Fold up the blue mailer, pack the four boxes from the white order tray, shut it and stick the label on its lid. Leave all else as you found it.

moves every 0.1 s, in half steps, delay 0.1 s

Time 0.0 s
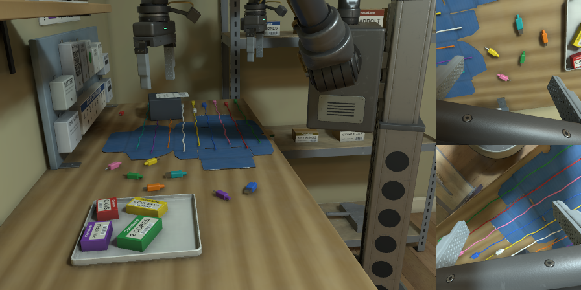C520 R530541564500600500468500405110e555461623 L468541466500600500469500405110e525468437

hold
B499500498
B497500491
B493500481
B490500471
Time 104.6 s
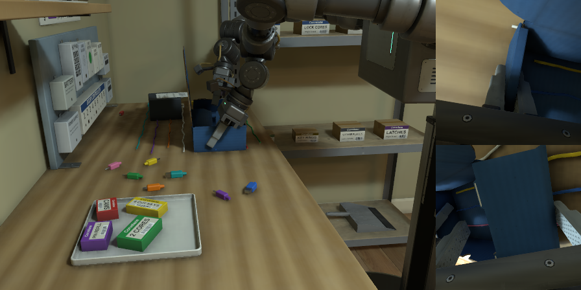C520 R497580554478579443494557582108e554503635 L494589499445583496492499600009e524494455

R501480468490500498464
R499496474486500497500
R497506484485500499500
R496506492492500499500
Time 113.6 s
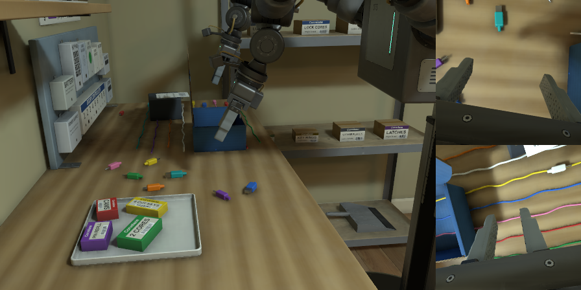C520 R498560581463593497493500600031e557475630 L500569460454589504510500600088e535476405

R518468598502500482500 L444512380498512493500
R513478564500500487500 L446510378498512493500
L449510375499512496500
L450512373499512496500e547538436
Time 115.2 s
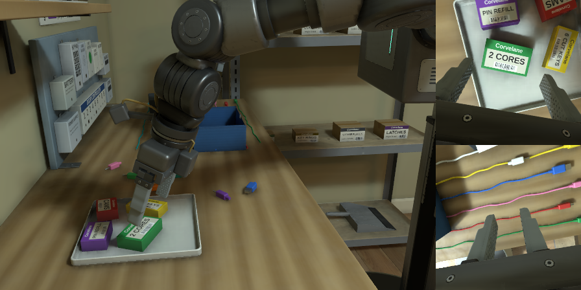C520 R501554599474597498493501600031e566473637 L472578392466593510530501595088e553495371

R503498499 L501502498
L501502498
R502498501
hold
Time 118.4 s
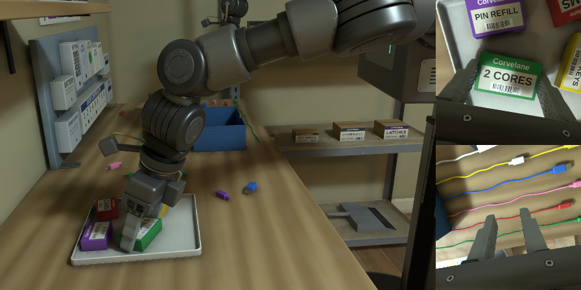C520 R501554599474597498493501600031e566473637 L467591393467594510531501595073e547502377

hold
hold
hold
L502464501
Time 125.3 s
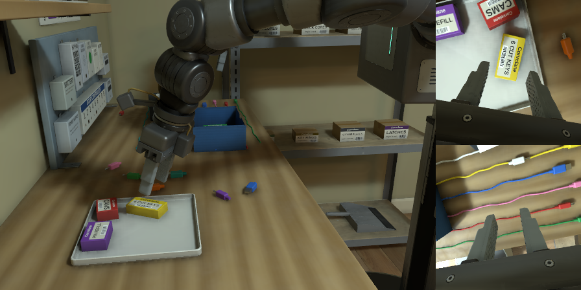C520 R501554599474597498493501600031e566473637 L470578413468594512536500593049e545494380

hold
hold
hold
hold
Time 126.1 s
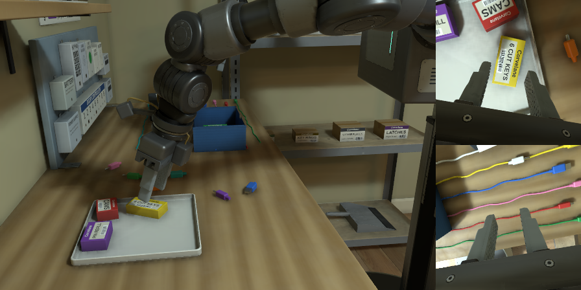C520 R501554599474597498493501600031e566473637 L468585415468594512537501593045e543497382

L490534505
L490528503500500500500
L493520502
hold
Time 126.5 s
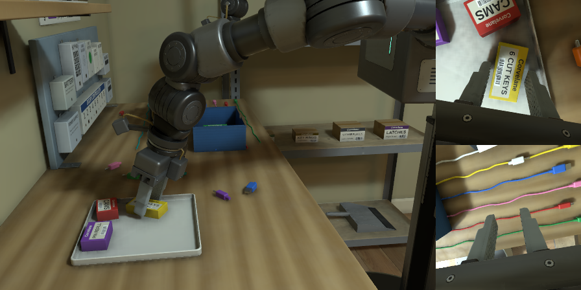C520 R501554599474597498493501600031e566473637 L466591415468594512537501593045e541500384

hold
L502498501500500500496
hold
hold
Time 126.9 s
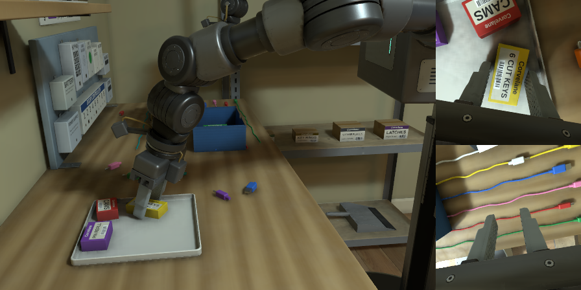C520 R501554599474597498493501600031e566473637 L466591415468594512537501593043e540501385

L500500500500500500496
hold
L500500500500500500496
hold
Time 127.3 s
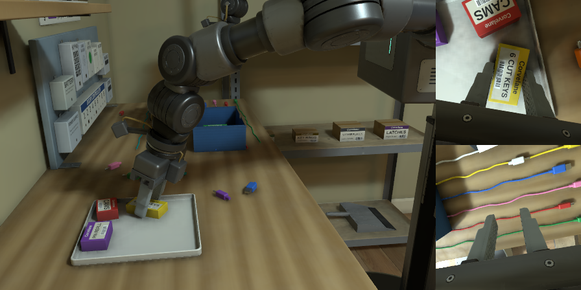C520 R501554599474597498493501600031e566473637 L466591415468594512537501593036e540501385

L500498500500500500496
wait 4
L503464499
L507430505
L525412530500496500500
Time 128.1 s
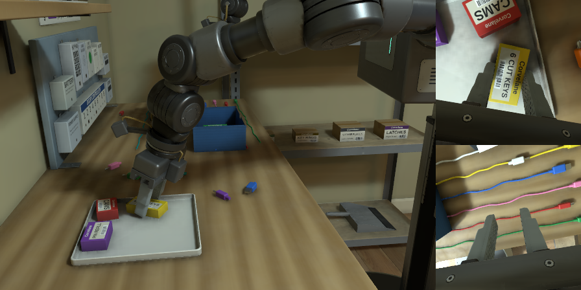C520 R501554599474597498493501600031e566473637 L466590415468594512537501593035e541500384

L550424563500492500500
L565448590500488500500e505462504
L572468607500486500500e493466519
L575482616501484498500
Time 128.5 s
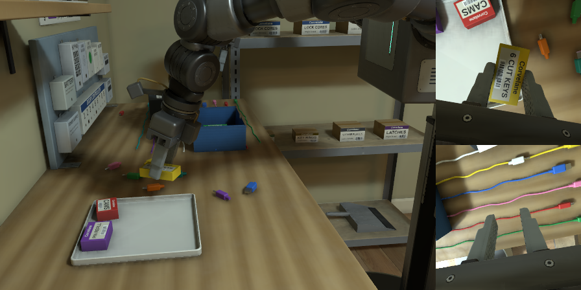C520 R501554599474597498493501600031e566473637 L474575425467594510532501595035e543491383

L575484616501484498500
L575484616501482498500
L575484616500482500500
L574484618500482500500e456464603
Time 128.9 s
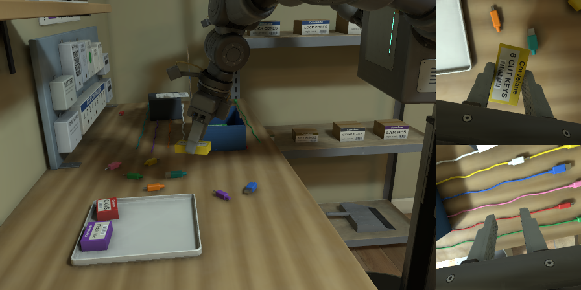C520 R501554599474597498493501600031e566473637 L490571450466594506520501598035e536485396

L572486620500482500500e458462617
L561488624500482500500e463456638
L549490628501482498500e473454652
L525494630501482498500e481464657
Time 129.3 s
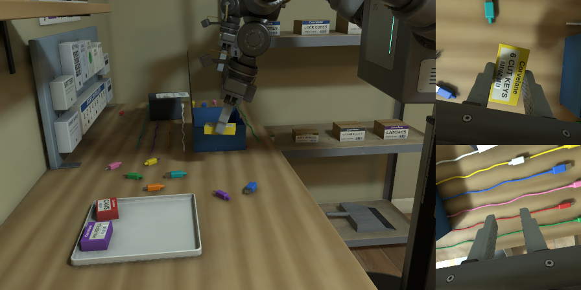C520 R501554599474597498493500600031e566473637 L503569471465594503510501600035e530479414

L502498635500484500500
L483502636500486500500
L473506633502488501500
L469524610502490501500
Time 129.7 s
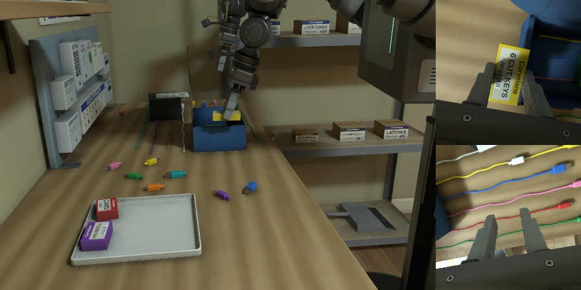C520 R501554599474597498493501600031e566473637 L504568500466594498498501600035e528477451

L470546583502492501500
L475566544
L480576514e492554529
L484578496e488558509
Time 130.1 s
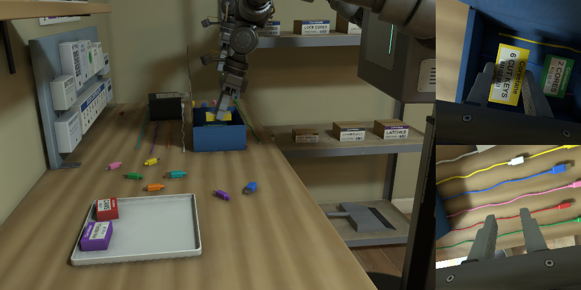C520 R501554599474597498493501600031e566473637 L499578515466594497493501600035e527487464

L488570493e489558502
L493554495
L497534497499500502511
L501516498
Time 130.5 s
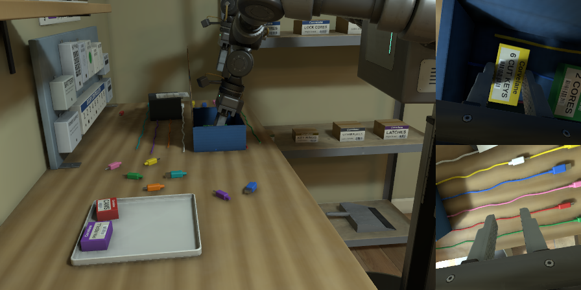C520 R501554599474597498493501600031e566473637 L497590515466594497493501600035e526495464

hold
hold
hold
hold
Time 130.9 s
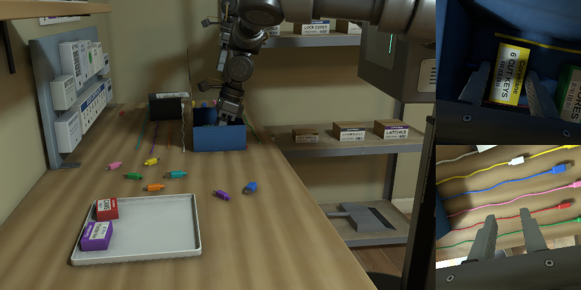C520 R501554599474597498493501600031e566473637 L497592514465594497493501600046e525496465

L504464501
L511424500
L518386496
L526384480500500500512e522394474
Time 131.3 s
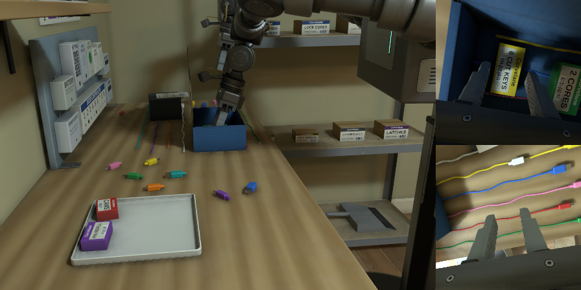C520 R501554599474597498493501600031e566473637 L499580514465594497493501600046e526488463

L529414438e517406442
L532456393500498500522e506438402
L532488365501498498500e498472376
L524496358501498498505e503484369
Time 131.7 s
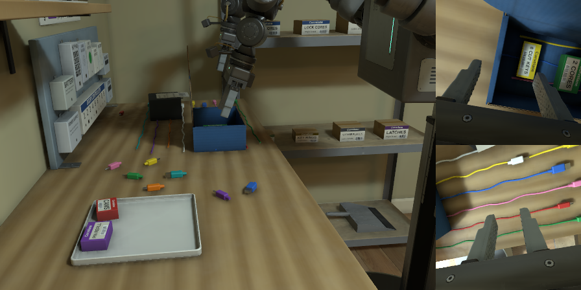C520 R501554599474597498493501600031e566473637 L505568498465594497492500600068e528474446

L505500357e509494365
L485504360e515504365
L459506368
L440510372498498499500
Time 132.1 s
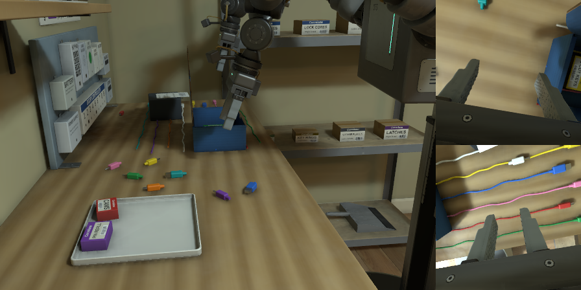C520 R501554599474597498493501600031e566473637 L503568473465594497492500600074e529473426

L427510378
L424510381500498500500
L423510383500498500500e529522419
L424510381
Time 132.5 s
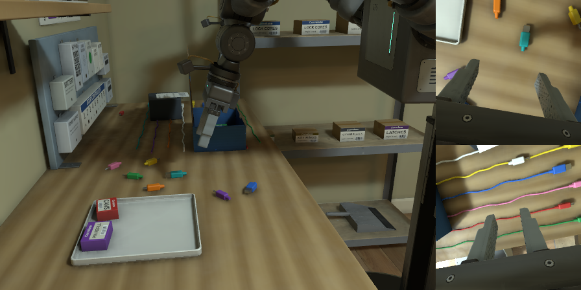C520 R501554599474597498493501600031e566473637 L487570447466594497491500600074e536480400

L422508380
L422508380499498502500
L424510381e514536461
L427510380500498500500e509540469
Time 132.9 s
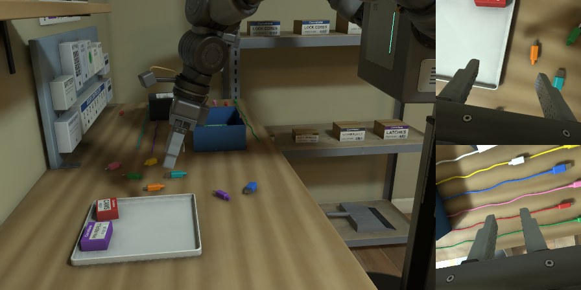C520 R501554599474597498493501600031e566473637 L474572426466594496490501599074e539483392

L430508381e504530482
L431508379
L435520387499498502500
L442530400
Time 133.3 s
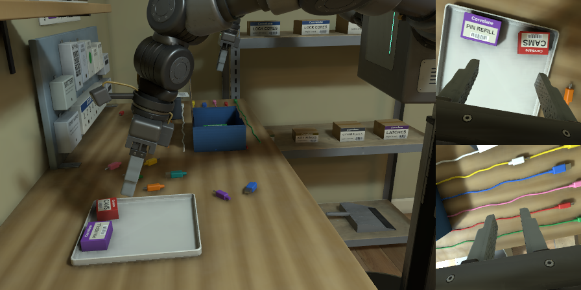C520 R501554599474597498493501600031e566473637 L458575400466594496489500599074e539491389

L464524440
L485510477
hold
hold
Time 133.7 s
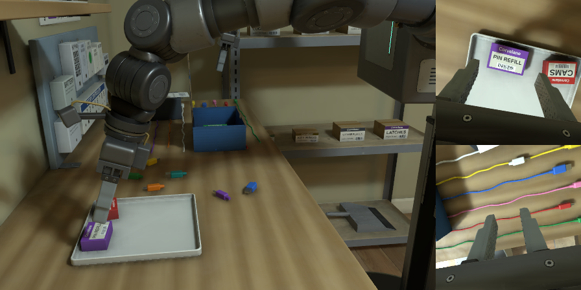C520 R501554599474597498493500600031e566473637 L453578392466594496489500599074e537495391

hold
hold
hold
L499502502
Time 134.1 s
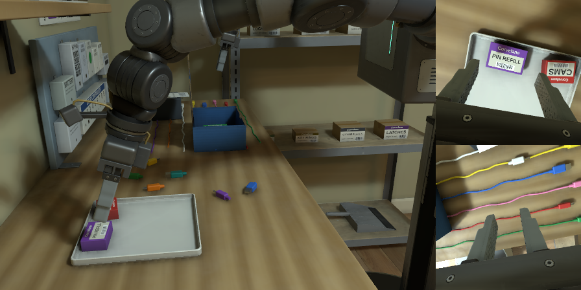C520 R501554599474597498493501600031e566473637 L453578392466594496488500599074e537495391

hold
hold
hold
L493526495500502500496
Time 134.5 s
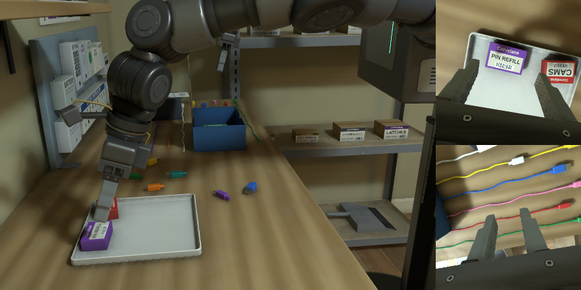C520 R501554599474597498493501600031e566473637 L453578392466594496488500599074e537495391

L486548493500506500500
L484554492
L485540495
L488534498
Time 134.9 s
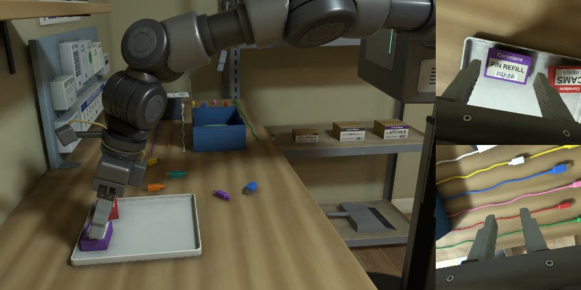C520 R501554599474597498493501600031e566473637 L450587391466594497491500600070e534502394

L489530500
L492520499
hold
hold
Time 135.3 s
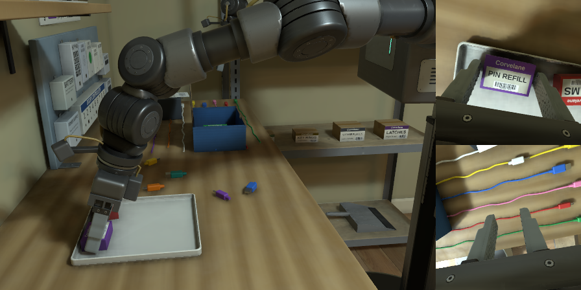C520 R501554599474597498493501600031e566473637 L449591391466594497491500600070e532506397

L502498501500500500496
hold
hold
hold
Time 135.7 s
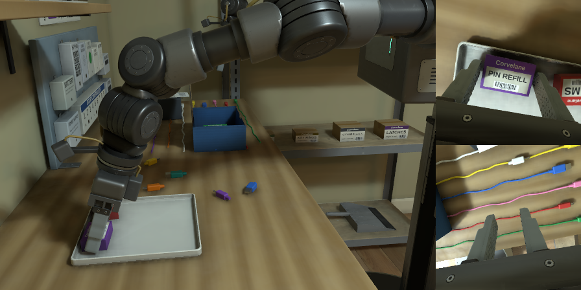C520 R501554599474597498493501600031e566473637 L449591391466594497491500600065e532506397

L500500500500500500496
hold
L500500500500500500496
hold
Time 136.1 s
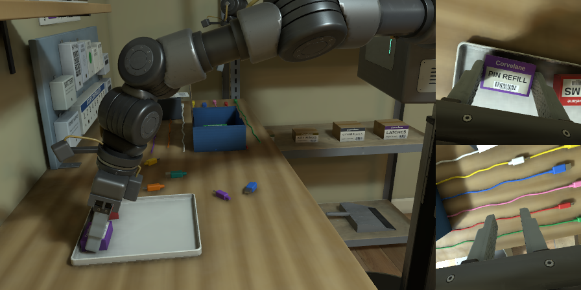C520 R501554599474597498493501600031e566473637 L449591391466594497491500600060e532506397

L500500500500500500496
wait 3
L500500500500500500506
hold
L501498498
hold
hold
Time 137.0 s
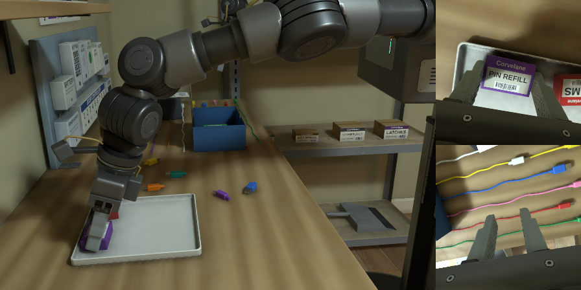C520 R501554599474597498493501600031e566473637 L449591391466594497491500600059e532506397

hold
L504464501
L508430507500502500500
L526412533500510500500
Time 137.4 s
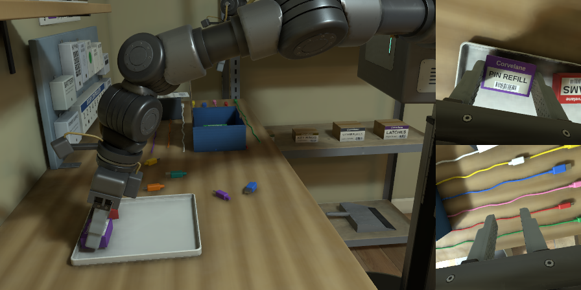C520 R501554599474597498493501600031e566473637 L449587391466594496491501600059e533504396

L552426563500522500500e540442449
L568450595500532500500
L575470610501538498500
L577486617501542498500
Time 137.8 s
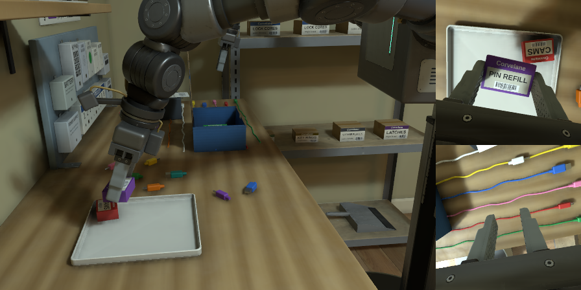C520 R501554599474597498493501600031e566473637 L459574404465594501507501600059e539493387

L577488622501546498500
L579490622501548498500
L579488622501550498500e503478503
L579490622501552498500e495480513
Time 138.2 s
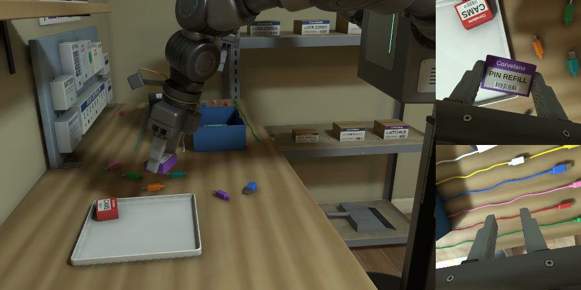C520 R501554599474597498493501600031e566473637 L474572427468594511536501593059e543489383

L579490622501554498500e491480520
L580492625501554498500e483486528
L580492625501554498500e478484537
L578490624501554498500e473486545
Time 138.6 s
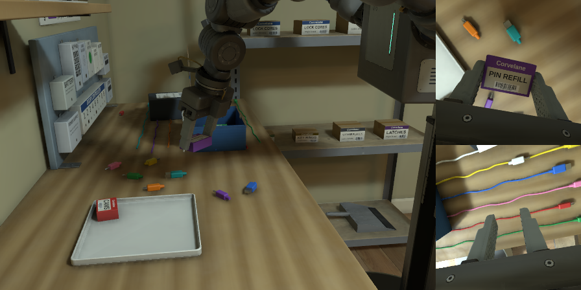C520 R501554599474597498493501600031e566473637 L490570450474594521566501575059e542485387

L578490626501554498500e469484555
L567492626501550498500e464486570
L552494632501546498500e458490587
L527496635501540498500e456492603
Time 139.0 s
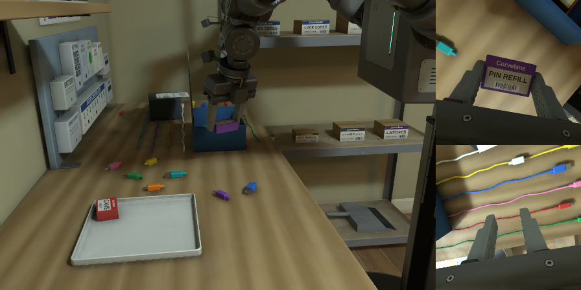C520 R501554599474597498493500600031e566473637 L504568475483594529588501547059e536482398

L505498640503532499500e458496617
L488500640502526501500
L477502639502524501500
L472502635500522500500
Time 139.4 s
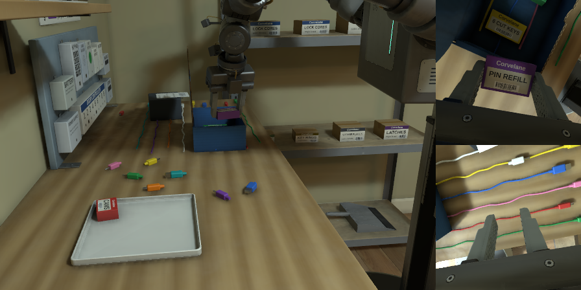C520 R501554599474597498493501600031e566473637 L505568505492594532597500525059e527481426

L472502635500520500500
L472502635499520502500
L474510625501520503500
L478534590502514501500
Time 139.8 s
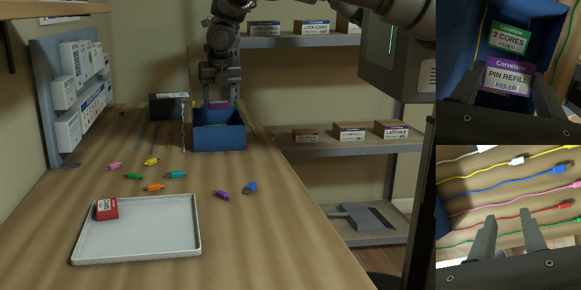C520 R501554599474597498493501600031e566473637 L500569532497594533599500511059e525485453

L487560548502506501500
L490572516
L494570500
L497554497
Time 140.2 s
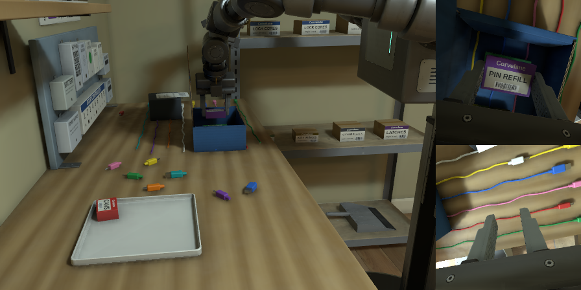C520 R501554599474597498493501600031e566473637 L498580538497594534600500508059e525492461

L501538498500500500511
L501516498
hold
hold
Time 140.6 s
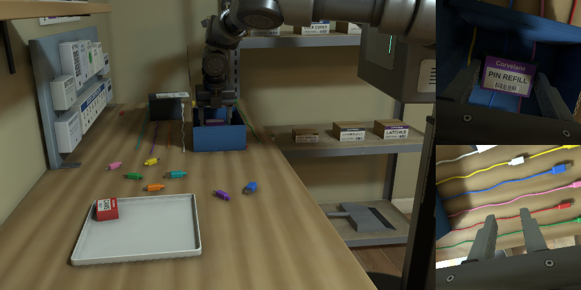C520 R501554599474597498493501600031e566473637 L498586538498594534600500508070e525498462

hold
hold
hold
L502464501
L503428497
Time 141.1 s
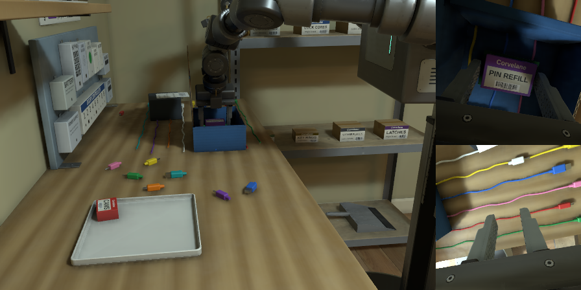C520 R501554599474597498493501600031e566473637 L498586538498594534600500508070e525497461

L507406475499494502500
L516414444500488500500e504430436
L521444406500480500500
L525474379500474500497
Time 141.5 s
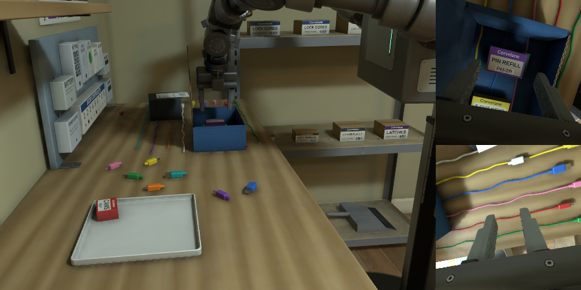C520 R501554599474597498493501600031e566473637 L499571534495594533599501512070e525487455

L528496365500472500500
L527498361501470498500
L529498362499470497500
L524498362499468497500e530492375
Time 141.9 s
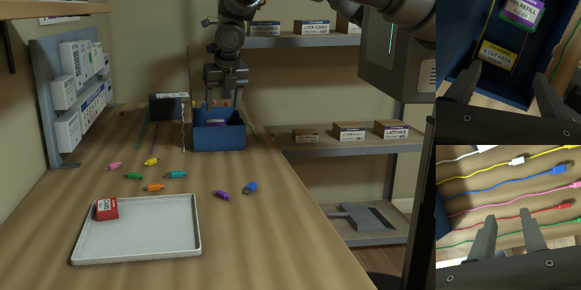C520 R501554599474597498493501600031e566473637 L504568505488594532595501532067e527482423

L510500361498462499500e537490386
L488504362500454500500
L458508370500446500500
L432512377500438500500
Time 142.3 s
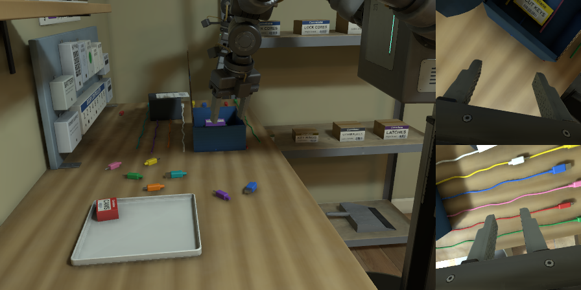C520 R501554599474597498493501600031e566473637 L504568478480594528582501557067e534482401

L413514388498434499500
L405512391498434499500e511510474
L403512392500434500500e505510485
L405510393499434502500
